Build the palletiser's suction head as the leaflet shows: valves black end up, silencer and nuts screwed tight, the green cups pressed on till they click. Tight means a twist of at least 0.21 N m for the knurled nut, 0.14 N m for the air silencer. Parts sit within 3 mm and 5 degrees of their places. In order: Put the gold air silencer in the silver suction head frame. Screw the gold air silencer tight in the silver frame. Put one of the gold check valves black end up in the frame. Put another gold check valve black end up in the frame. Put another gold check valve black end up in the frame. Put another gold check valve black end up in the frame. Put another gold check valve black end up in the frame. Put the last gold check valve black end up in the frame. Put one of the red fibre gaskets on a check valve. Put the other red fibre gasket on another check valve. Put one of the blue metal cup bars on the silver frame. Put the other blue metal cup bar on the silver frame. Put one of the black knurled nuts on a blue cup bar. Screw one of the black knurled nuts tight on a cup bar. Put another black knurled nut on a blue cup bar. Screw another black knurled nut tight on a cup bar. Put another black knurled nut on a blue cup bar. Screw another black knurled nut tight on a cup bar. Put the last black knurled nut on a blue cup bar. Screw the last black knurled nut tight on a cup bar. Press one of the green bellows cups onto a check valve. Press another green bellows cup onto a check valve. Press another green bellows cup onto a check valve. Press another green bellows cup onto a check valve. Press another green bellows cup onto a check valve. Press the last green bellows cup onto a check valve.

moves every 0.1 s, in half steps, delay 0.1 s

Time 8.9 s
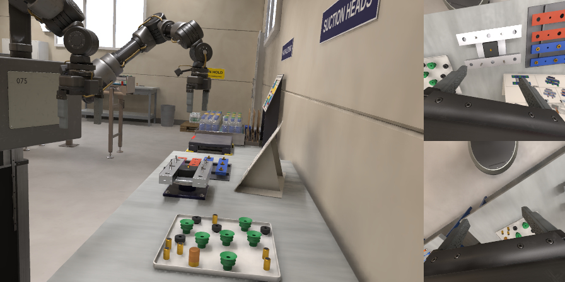C510 R414537491500600500543500590110e368436455 L487533597500600500543500590110e440454638

hold
B500500502
B500500508
B500500516
B500500524
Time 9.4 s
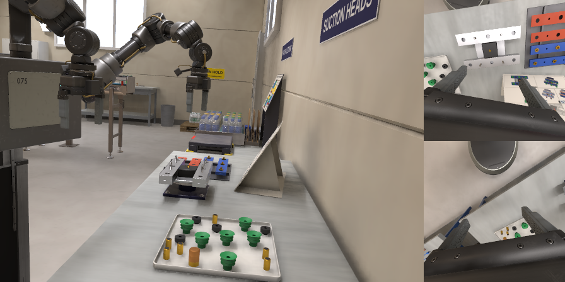C510 R415537493500600500541500591110e370436456 L486533600500600500541500591110e438454641

L499500504 B500500531
B500500538
R501500502 B500500544
B500500551
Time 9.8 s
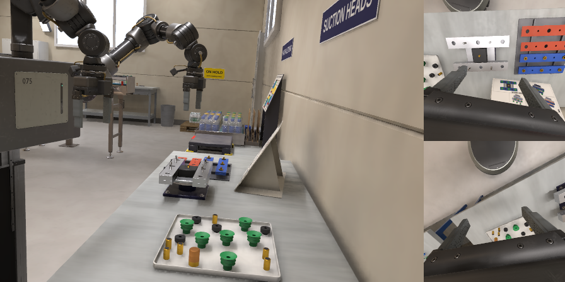C510 R421537502500600500530500595110e380436460 L479533617500600500530500595110e427454652

L498500501 B500500557
B500500563
L499500503 B500500567
B500500571
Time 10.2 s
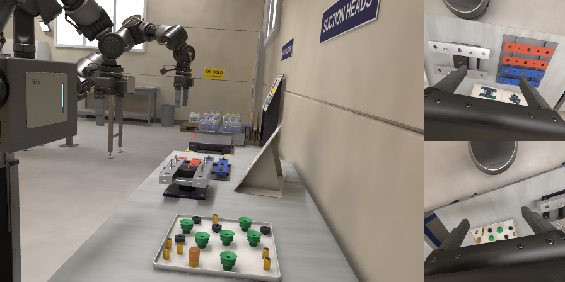C510 R428538519500600500512500599110e396436470 L463533643500600500512500599110e406454667

B500500575
L498498501 B500500578
B500500580
R498498501 B500500582
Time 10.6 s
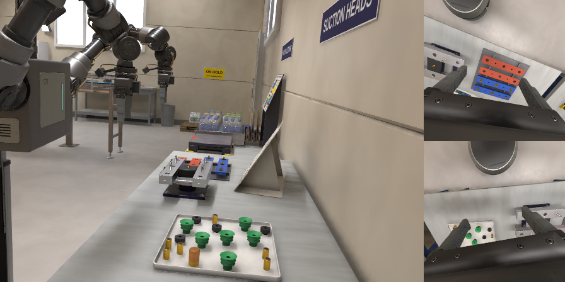C510 R433538541500600500488500599110e412436486 L438533670500600500488500599110e376454680

B500500583
R498500501 B500500583
B500500582
B500500581
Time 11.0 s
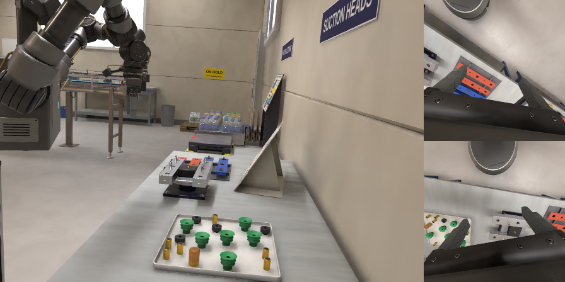C510 R431537566500600500463500593110e426436508 L404533692500600500463500593110e341454686

B500500578
B500500576
B500500573
B500500568
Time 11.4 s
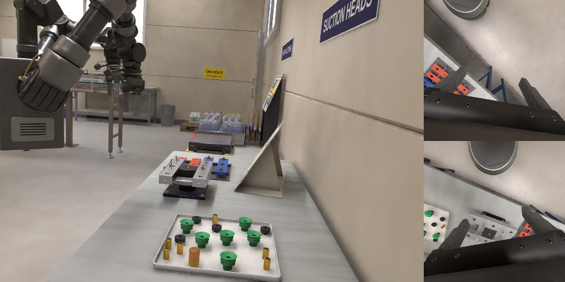C510 R424537588500600500443500582110e433436529 L369533703500600500443500582110e310454683

B500500563
B500500557
B500500552
L504500499 B500500546
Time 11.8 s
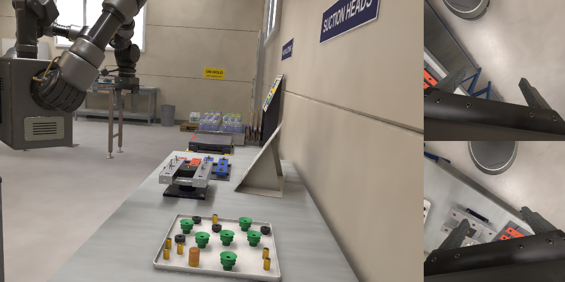C510 R416537603500600500429500571110e435436547 L341533707500600500429500571110e286454676

B500500539
R502500499 B500500532
B500500525
R503500497 B500500517
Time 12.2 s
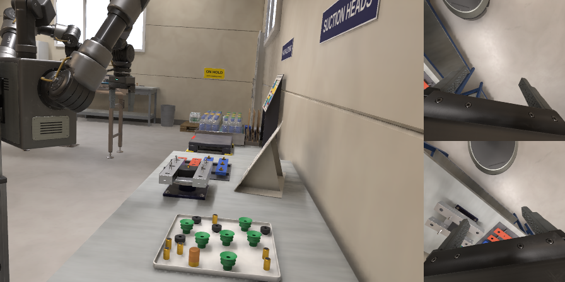C510 R410537611500600500422500563110e434436557 L325533706500600500422500563110e273454671

L504498499 B500500510
B503500503
B513500500
L503502501 B528500499
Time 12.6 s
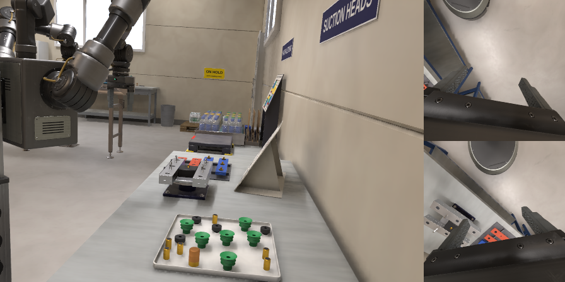C510 R410537612500600500421500562110e436436560 L323532707500600500421500562110e273454671

B542500499
B551500499
B556500499
B556500499
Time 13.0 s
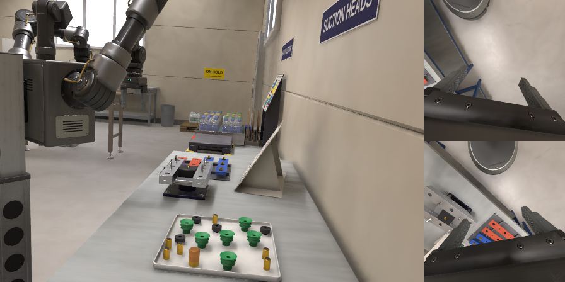C510 R424538630500600500421500562110e449436577 L337533725500600500421500562110e286454688

B551500499
B540500499
B528500499
B513500499
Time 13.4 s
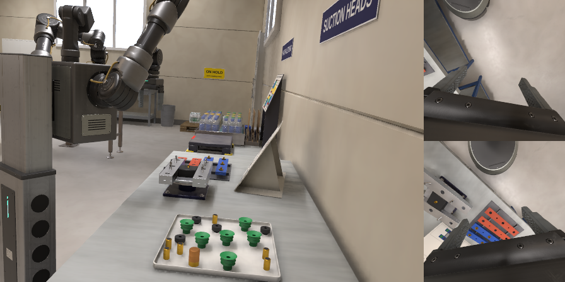C510 R436538644500600499422500562110e460436590 L349533739500600500422500562110e298454702

B503500495
B499500485
B499500472
L506500500 B500500461
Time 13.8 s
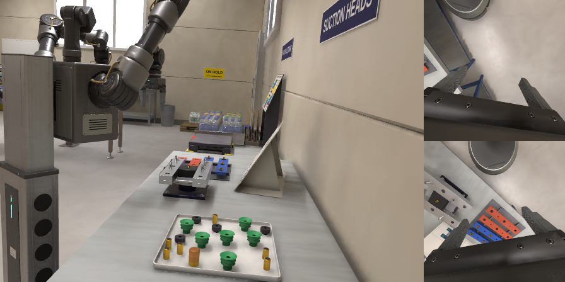C510 R437537640500600500424500565110e460436587 L355532739500600500424500565110e303454706

R509502501 L510502503 B500500451
B500500441
L501498497 B500500434
B500500429
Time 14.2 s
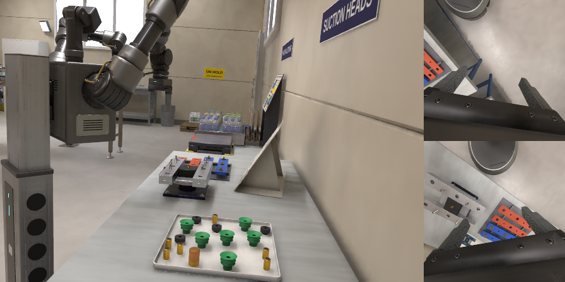C510 R448537627500600500437500577110e460436570 L384533738500600500437500577110e326454714

B500500424
L502500499 B500500423
B500500423
R499500498 B500500425
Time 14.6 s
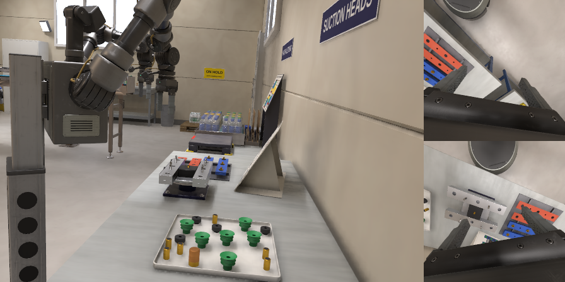C510 R456538606500600500456500590110e455436547 L419533729500600500456500590110e358454719

B500500429
B500500435
B500500443
B500500451
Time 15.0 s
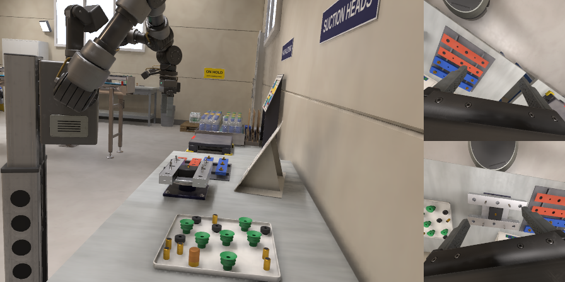C510 R459537586500600500475500597110e446436529 L448533714500600500475500597110e385454717

R499500503 L499500503 B500500462
B500500473
R499498503 L496500501 B500500486
R499498504 L495500504
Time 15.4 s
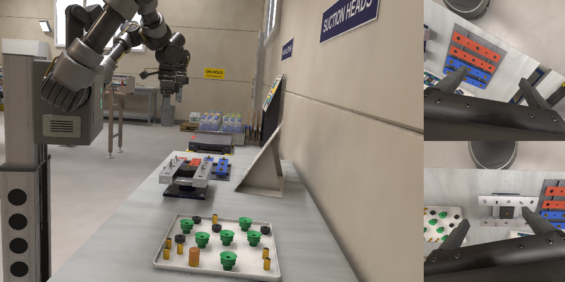C510 R459537578500600500484500599110e441436522 L459533706500600500484500599110e397454714

hold
hold
hold
hold
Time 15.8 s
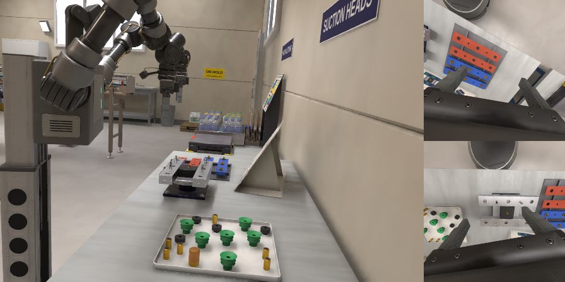C510 R459537579500600500484500599110e441436523 L458533707500600500484500599110e396454714

R504508482500506500460
R509518461500514500460
R521534429500526500460e539528435
R529546403500536500500e549542412
